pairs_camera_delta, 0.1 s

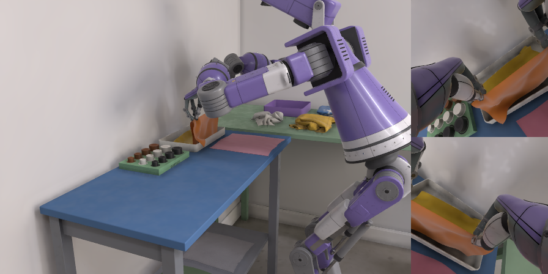R 22 -127 1710, 2 96 28, -91 -10 40, 0, tips 15 31 124, 18 44 123, 6 45 63, -11 43 56. L -37 -82 1562, 2 96 27, 88 11 -47, 0, tips 12 -47 124, 22 -55 127, 5 -61 123, -13 -51 122. Base. Camera 484, -2 -96 -27

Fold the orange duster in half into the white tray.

R: position x=-2 y=-10 z=-2 thumb thumb_x=+1 thumb_y=+15 thumb_z=-4 index index_x=+2 index_y=-11 index_z=-5 middle middle_x=+0 middle_y=+0 middle_z=+1 ring ring_x=+0 ring_y=+0 ring_z=+0 | L: position x=-2 y=-10 z=-2 thumb thumb_x=+5 thumb_y=-16 thumb_z=-6 index index_x=-2 index_y=+14 index_z=-5 middle middle_x=+0 middle_y=+0 middle_z=+0 ring ring_x=+0 ring_y=+0 ring_z=+0
